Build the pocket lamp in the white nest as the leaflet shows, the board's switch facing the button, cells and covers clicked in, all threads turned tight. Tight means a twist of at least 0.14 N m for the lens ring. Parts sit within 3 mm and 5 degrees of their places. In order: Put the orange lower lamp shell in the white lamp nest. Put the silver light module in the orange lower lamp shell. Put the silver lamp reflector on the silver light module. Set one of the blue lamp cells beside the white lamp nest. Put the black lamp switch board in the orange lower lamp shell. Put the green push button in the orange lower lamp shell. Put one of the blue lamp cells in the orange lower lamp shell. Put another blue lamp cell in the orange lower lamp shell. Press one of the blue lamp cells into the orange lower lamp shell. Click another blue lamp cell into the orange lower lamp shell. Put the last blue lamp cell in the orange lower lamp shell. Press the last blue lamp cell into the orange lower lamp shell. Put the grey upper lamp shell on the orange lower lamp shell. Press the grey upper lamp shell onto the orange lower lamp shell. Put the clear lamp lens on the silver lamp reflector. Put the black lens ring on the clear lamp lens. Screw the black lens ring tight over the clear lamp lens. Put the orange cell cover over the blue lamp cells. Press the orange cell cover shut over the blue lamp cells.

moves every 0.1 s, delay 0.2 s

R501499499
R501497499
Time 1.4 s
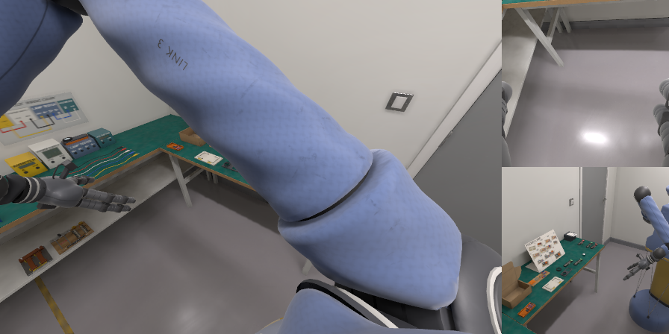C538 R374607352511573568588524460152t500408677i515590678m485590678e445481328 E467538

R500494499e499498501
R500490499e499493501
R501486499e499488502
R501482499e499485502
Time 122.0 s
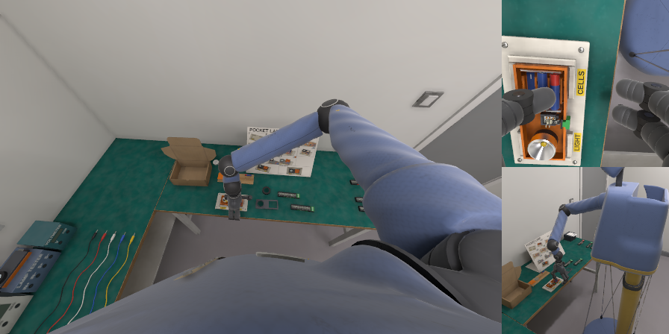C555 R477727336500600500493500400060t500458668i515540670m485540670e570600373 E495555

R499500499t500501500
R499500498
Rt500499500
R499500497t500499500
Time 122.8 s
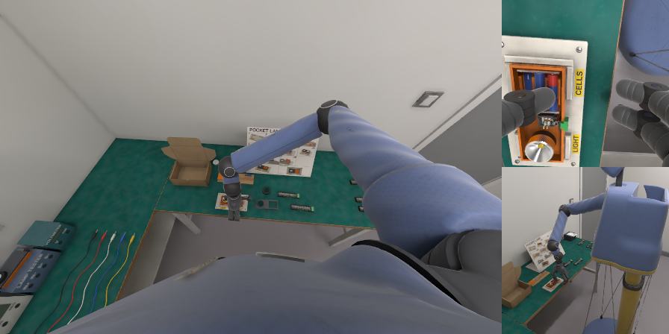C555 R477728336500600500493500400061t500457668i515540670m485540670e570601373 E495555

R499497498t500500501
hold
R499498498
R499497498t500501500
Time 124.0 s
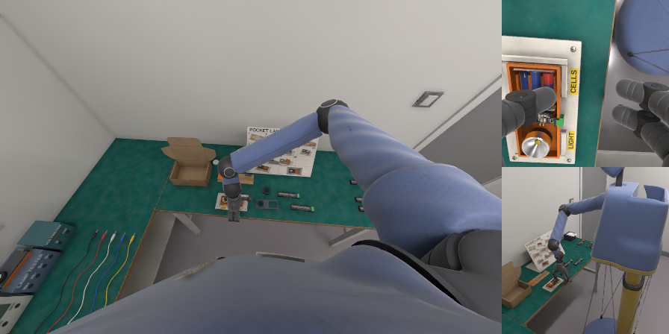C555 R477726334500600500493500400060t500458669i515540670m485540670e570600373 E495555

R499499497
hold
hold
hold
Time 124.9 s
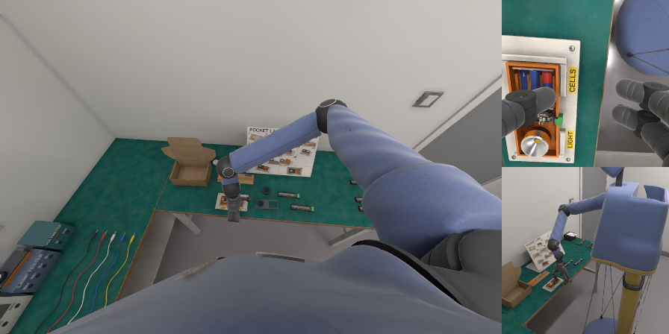C555 R477726334501600500493500400060t500458669i515540670m485540670e569600373 E495555

R500501503
R500503501
R499503499
R499502499
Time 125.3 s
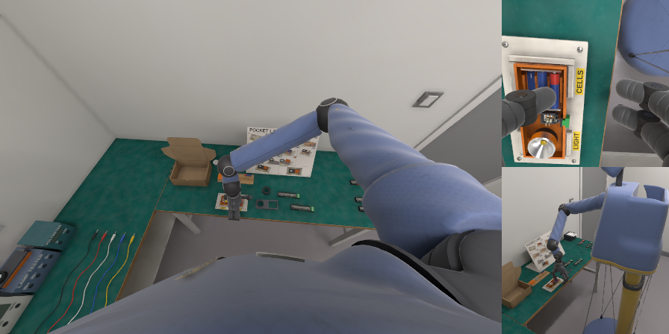C555 R477727336501600500493500400060t500458669i515540670m485540670e569599373 E495555

R499502499
R499502498
R499502497t500499500
R499502496
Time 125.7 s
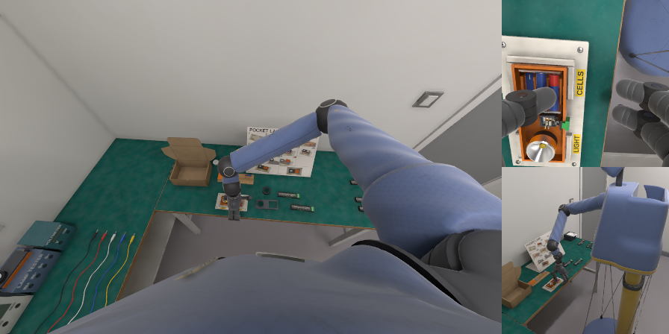C555 R477728336501600500493500400060t500458668i515540670m485540670e569600373 E495555

R499503495
R499504495
R500505495
Rt500502501
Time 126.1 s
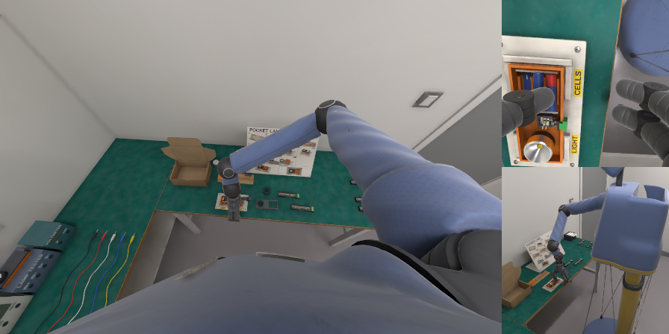C555 R477729336501600501493501400062t500456668i515540670m485540670e568601373 E495555

Rt500503501
Rt500504501
hold
Rt500505501
hold
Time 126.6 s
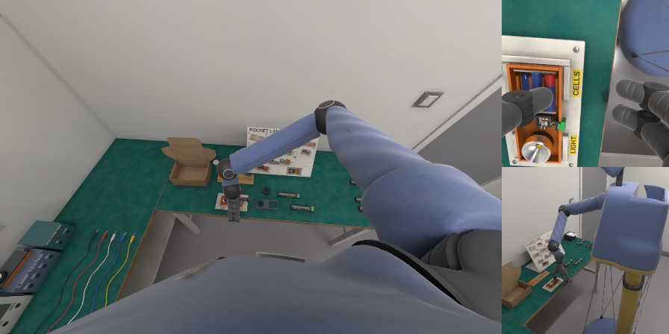C555 R477729335501600502493502400062t500456668i515540670m485540670e568601373 E495555

R499504496t500505501
R499505495t500505501
R499505493t500506501
hold
R500506493t500507500
R500505494494500500500t500508500
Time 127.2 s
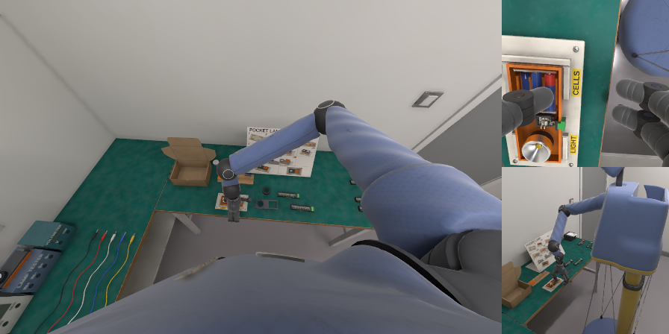C555 R477729335501600502493502400063t500455669i515540670m485540670e567601373 E495555

R500504495491500500500t500509500
R500503496490500501500
R500503496490500501500t500511500
R500503496489499501500t500511499
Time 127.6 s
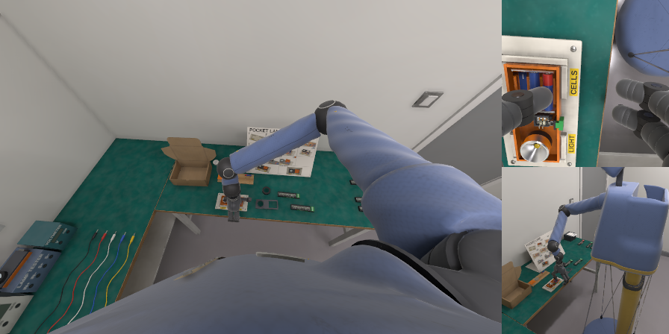C555 R477728335501600499492499400063t500454669i515540670m485540670e569601373 E495555

R500503495489499501500t500511499
R500503495490500500500t500511499
R499502495490500500500t500511499
Rt500512499
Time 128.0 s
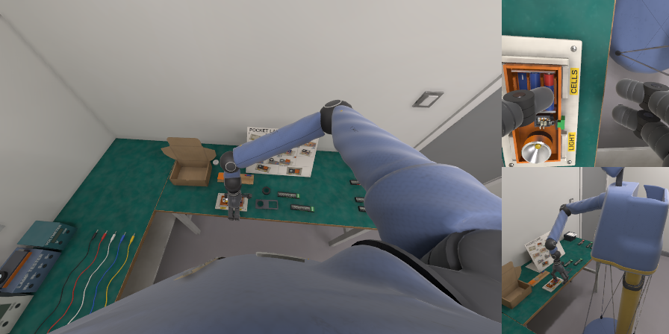C555 R477727335499599488493488401062t500456669i515540670m485540670e573600372 E495555

hold
Rt500512498
hold
Rt500513498
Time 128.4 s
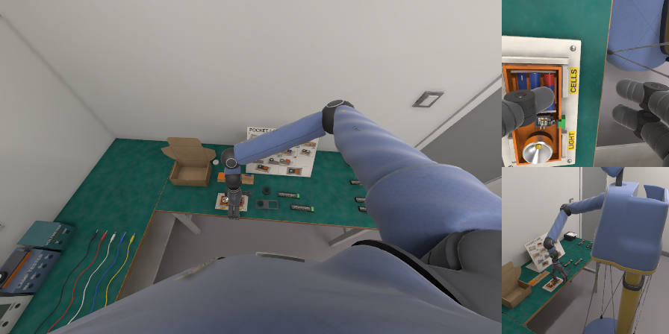C555 R477726335499598483492483402062t500456669i515540670m485540670e574600372 E495555

hold
Rt500513497
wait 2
R500503495t500513497
R500502497
R500501498
R500499498t500512498
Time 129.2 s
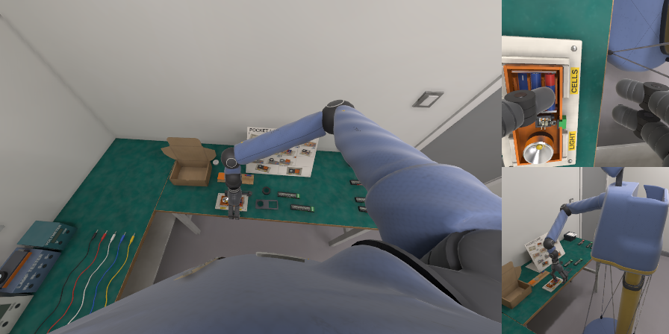C555 R477727336499598482493482402061t500457668i515540670m485540670e574600372 E495555

R500499498t500510498
R500499498
R500499497500500500500t500508498
R500499495502500500500
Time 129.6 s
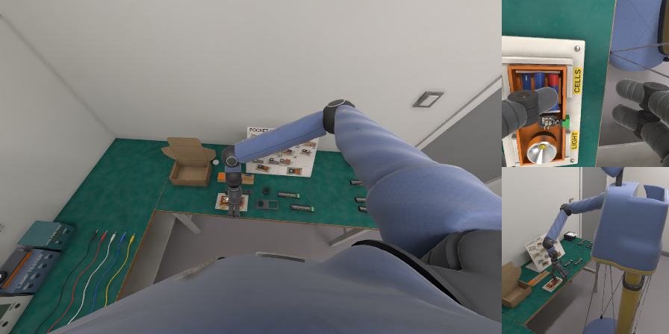C555 R477726337499598481493481402058t500460668i515540670m485540670e575600372 E495555

R500499494503500500500t500506499
R499499494504500500500
R499500495504500499500t500506498
R500500495504500499500t500506498
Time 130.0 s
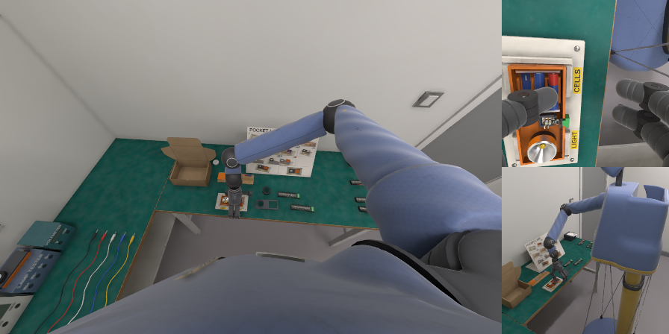C555 R477726336499599485493485401058t500460669i515540670m485540670e575600372 E495555

R499499494504500499500
R499499494504500500500t500505498e495497502
R499500494504500500500e495499501
R500501495504500499500t500500499
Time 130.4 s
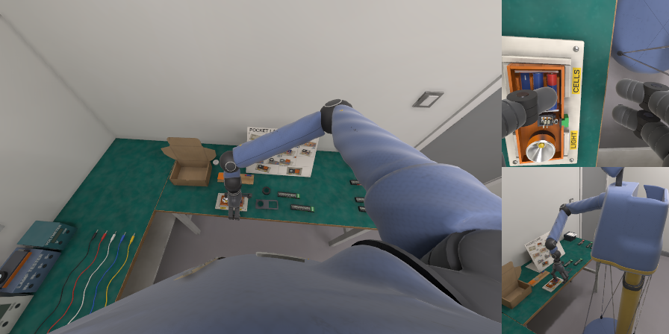C555 R477726335500600492493492401058t500459669i515540670m485540670e573600372 E495555

R499500496505500499500t500495501
R499500497505500500500
R499500497t500496501
hold
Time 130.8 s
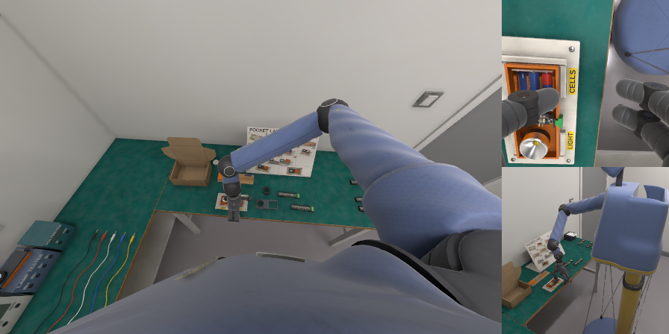C555 R477726334500600499493499400057t500461668i515540670m485540670e570600373 E495555

R499499497500500499500
R499499497
hold
hold
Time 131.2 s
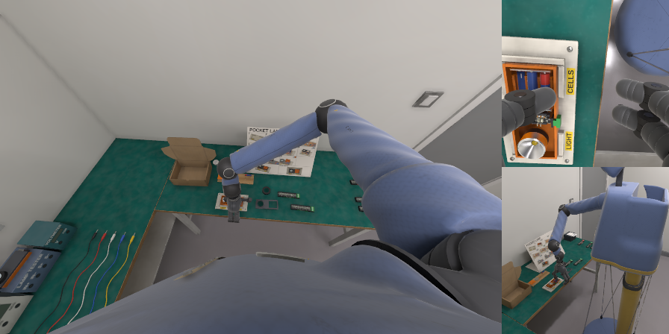C555 R477727333500600500493500400060t500458668i515540670m485540670e569600373 E495555

hold
R500498501
R499497503500499500500
R499497504
R499498505499500500500
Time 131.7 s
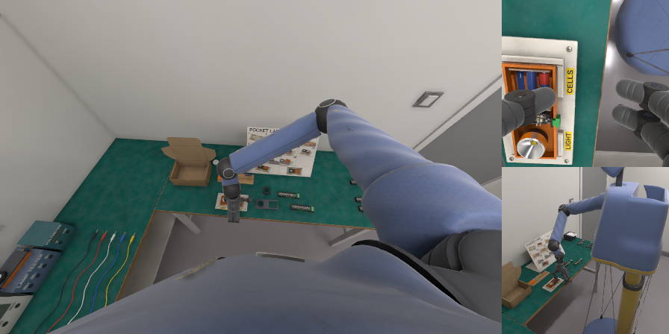C555 R477726334500600500493500400060t500458668i515540670m485540670e568600373 E495555

R500500505498500500500
R500501503497500500500
R499501501
R499502500498500500500
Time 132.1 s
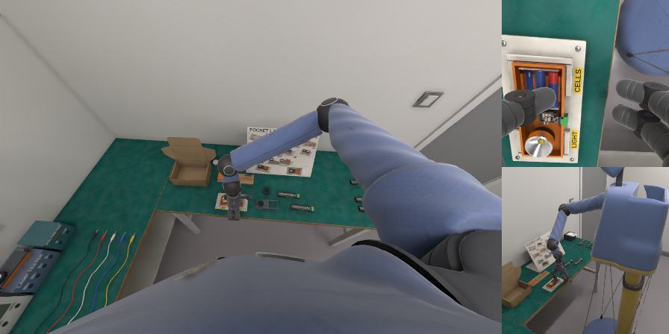C555 R477726336500600498493498400060t500458668i515540670m485540670e570599373 E495555

R499502499
R499501499
R499500498
hold
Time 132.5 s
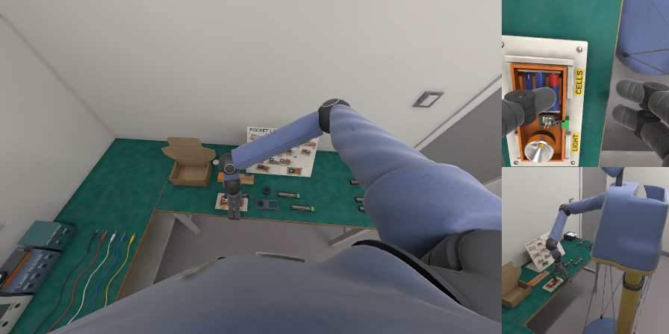C555 R477727336500600495493495400060t500458668i515540670m485540670e571600373 E495555

R499500497
hold
hold
R500500498
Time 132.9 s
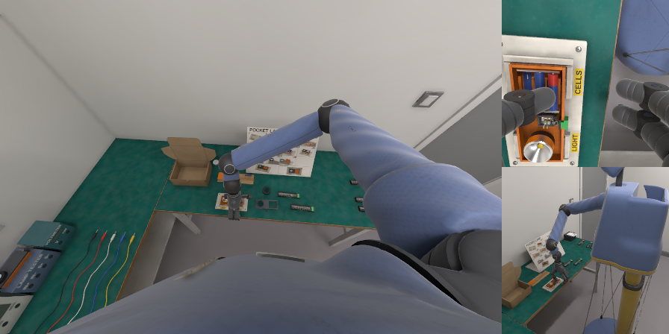C555 R477727336500600495493495400061t500457668i515540670m485540670e571600373 E495555

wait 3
R499499498
R499498498t500502500
R499498498
hold
hold
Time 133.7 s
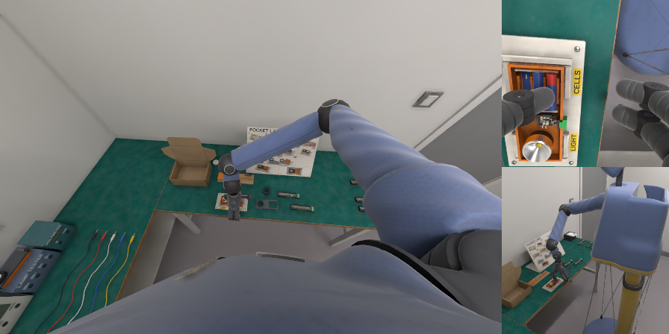C555 R477727336500600495493495400061t500457668i515540670m485540670e570600373 E495555

Rt500502500
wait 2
R499498498
R499497497
R499498497
R499499496
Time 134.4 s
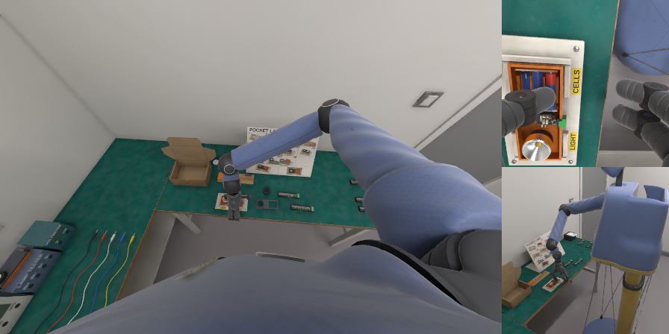C555 R477727335500600495493495400060t500457669i515540670m485540670e570600373 E495555

R499500496
R499501498
R500502499t500504499
R500501500
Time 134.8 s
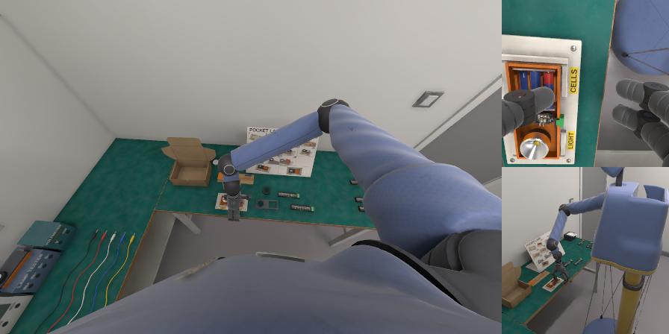C555 R477726335500600495493495400062t500456669i515540670m485540670e570600373 E495555

hold
R499500500
hold
hold
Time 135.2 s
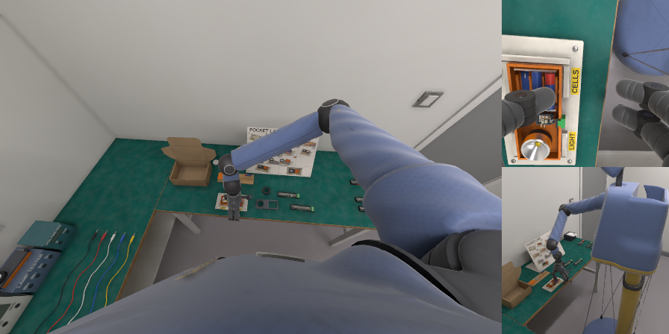C555 R477727335500600495493495400060t500458668i515540670m485540670e570600373 E495555

hold
R499498500
R499496501
R498496504t500501500
R498498507t500499500
R497500506t500498501
